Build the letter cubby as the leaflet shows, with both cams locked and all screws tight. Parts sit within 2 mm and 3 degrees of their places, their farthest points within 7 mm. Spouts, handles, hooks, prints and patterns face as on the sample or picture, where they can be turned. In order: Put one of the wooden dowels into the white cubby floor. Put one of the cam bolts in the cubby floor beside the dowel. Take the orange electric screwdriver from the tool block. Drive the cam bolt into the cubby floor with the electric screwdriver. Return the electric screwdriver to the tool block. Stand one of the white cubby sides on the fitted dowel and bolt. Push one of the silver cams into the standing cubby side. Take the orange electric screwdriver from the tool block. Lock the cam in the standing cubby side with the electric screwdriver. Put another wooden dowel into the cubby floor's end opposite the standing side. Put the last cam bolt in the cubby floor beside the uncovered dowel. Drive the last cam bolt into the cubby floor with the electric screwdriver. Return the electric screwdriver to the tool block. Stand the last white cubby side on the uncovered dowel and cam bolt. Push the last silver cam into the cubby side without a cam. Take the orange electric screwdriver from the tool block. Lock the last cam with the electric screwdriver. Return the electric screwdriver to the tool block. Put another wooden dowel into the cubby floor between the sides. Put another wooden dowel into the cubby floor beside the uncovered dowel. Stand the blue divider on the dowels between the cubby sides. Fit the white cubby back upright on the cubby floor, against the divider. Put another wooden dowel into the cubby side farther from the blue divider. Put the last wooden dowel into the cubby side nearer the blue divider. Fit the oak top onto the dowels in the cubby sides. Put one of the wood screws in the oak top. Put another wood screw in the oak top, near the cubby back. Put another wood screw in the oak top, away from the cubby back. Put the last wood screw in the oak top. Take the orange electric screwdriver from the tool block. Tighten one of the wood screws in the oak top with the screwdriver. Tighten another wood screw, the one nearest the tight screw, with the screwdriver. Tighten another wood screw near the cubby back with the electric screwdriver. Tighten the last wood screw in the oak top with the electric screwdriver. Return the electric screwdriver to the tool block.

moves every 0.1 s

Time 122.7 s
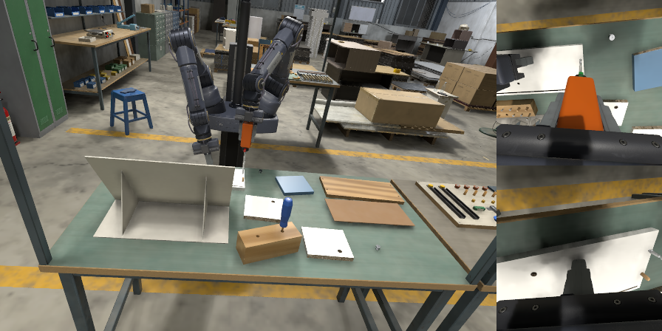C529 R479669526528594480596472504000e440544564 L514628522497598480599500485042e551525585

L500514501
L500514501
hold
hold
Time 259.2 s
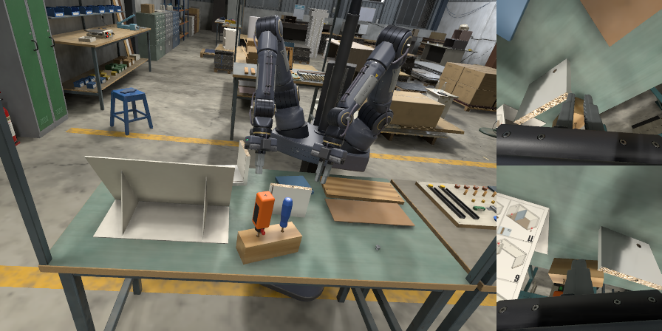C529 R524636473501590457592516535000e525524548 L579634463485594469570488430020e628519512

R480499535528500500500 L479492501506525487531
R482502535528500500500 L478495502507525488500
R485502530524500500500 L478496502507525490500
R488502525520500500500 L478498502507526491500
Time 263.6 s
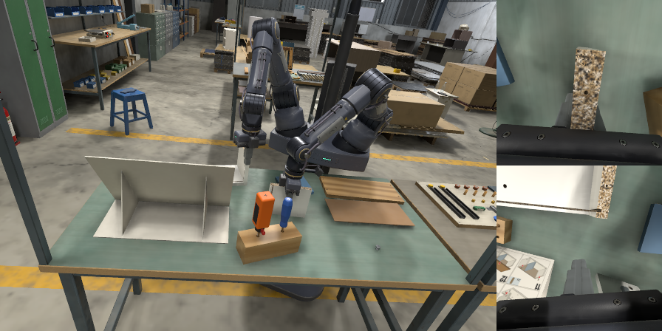C529 R515637488500600500592500539000e522526547 L555663463500600500494500400016e609551483

R485496521 L501481501500499500500
R478493531 L498476502500493500500
R474491536 L498478502500485500500
R471491538 L495480502500477500500
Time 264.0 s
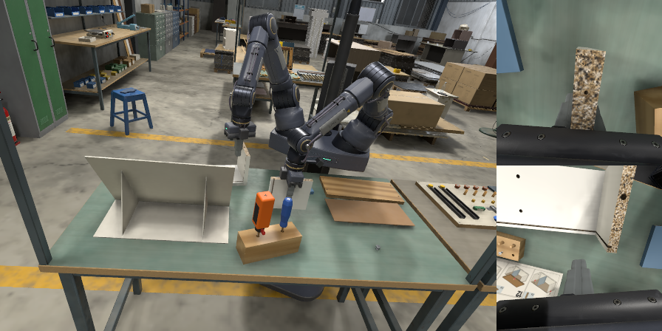C529 R504634501500600499592500539000e519523556 L554654464500600500509500400016e611547486

R472491537 L492481504500472500500
R477493531 L490482504500470500500
R483495524 L489482505500470500500
R492498513 L488484505500471500500
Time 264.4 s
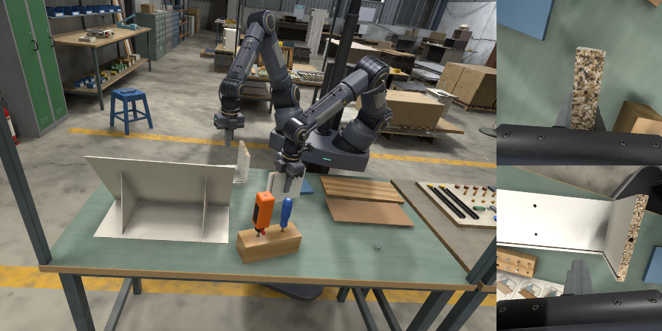C529 R494631513500600499592500538000e518520567 L549647466500600500552500414016e608543492

L487485505499471500500
L487486506500470500500
L486486507500470500500
L485488507500470500500
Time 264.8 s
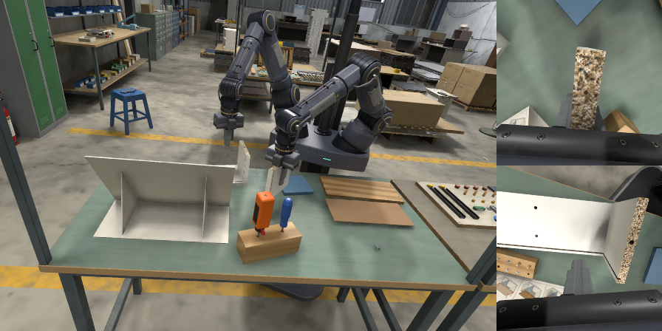C529 R494632513500600500592500539000e518520567 L542641468500600500584500445016e603541498

L485489507500471500500
L486492506500474500500
L489494505499479501500
L494497503499487501500
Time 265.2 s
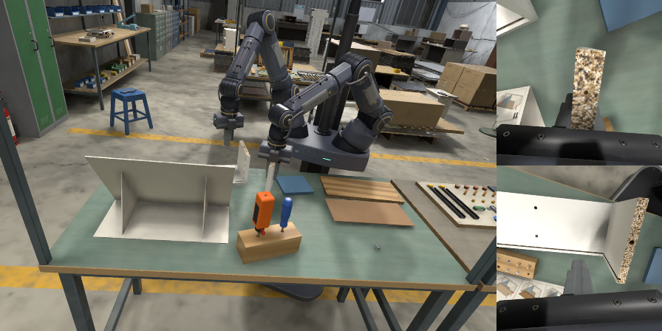C529 R494632513500600500592500538000e518520567 L536639470500600499598500478016e598542503

hold
hold
hold
R501499501 L502498501
hold
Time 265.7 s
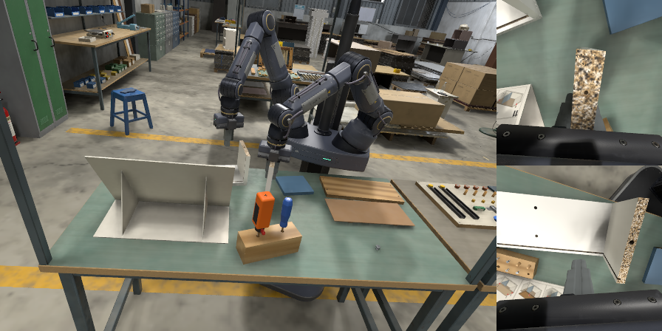C529 R494632513500600500592500539000e518520567 L536639470500600499598500480016e597542503

B500496501
B499490504
L500499501 B499483506
B499477508
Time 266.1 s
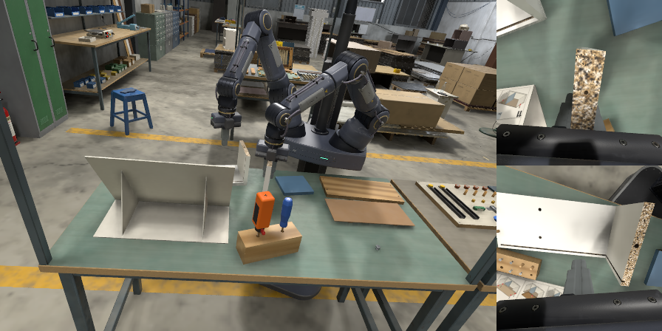C529 R490631514500600500592500540000e515520568 L533638471499600500598500481016e594542505

B499470510
B498463513
B498458515
B497453517
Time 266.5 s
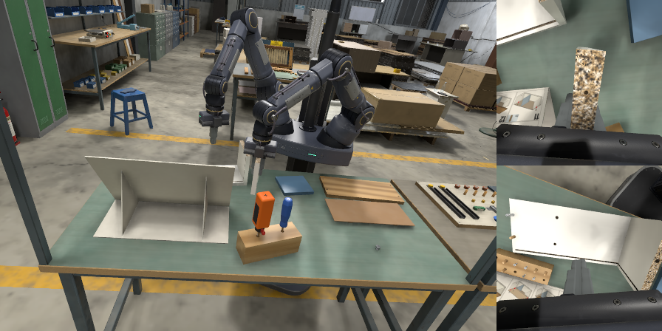C529 R478631516500600500590500543000e501520571 L522639475500600499599500485016e583542511

B497446519
B497442520
B498439521
B498435523
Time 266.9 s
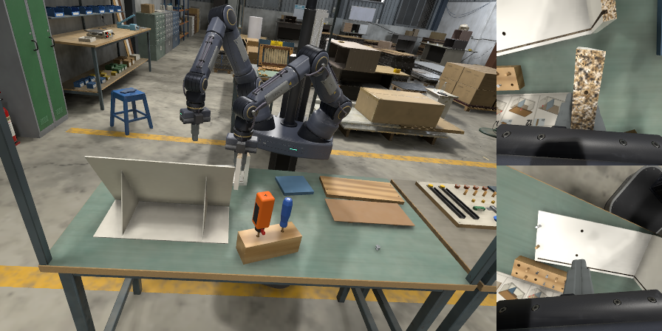C529 R458631519500600500587500549000e479520575 L505639481500600499600500491016e565542520

B497432524
B497431525
B497429525
B497428525
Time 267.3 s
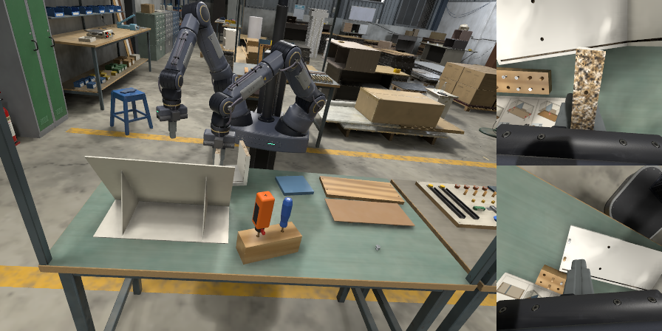C529 R435632520500600500583500555000e452520577 L485639486500600499600500499016e541542529

B497427525
B498427526
B498429525
B497431525
